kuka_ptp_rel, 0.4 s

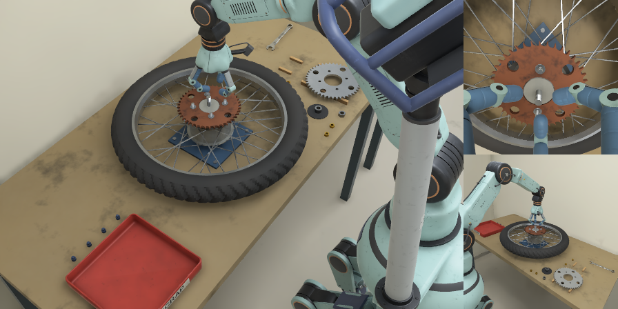R joints -5 25 81 -2 63 -108, 536 39 187, 0 -1 -100, -39 92 -1, 37, tips 0 -32 135, 21 12 133, -21 12 133. Torso joints 194. Base. Camera -168 777 1083, 44 -49 -75, -76 -66 -1

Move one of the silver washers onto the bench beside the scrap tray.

PTP_REL {A1 -3.73, A2 7.35, A3 -11.33, A4 -0.70, A5 4.01, A6 6.69}
GRIP(26.9)
SET_thumb({thumb_x 0.0, thumb_y 6.4, thumb_z 0.3})
SET_index({index_x -1.0, index_y -0.5, index_z -0.2})
SET_middle({middle_x 1.0, middle_y -1.1, middle_z -0.2})
